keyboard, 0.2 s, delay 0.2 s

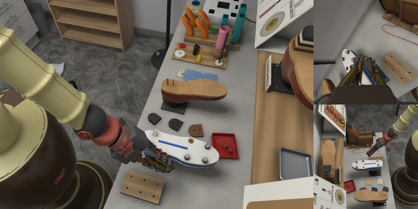R 18 660 252, 64 77 -8, -71 54 -46, 17. Camera 854, -1 81 59, 100 1 0

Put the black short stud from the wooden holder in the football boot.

> d4 r2 w5 k3 q5 j2 x7
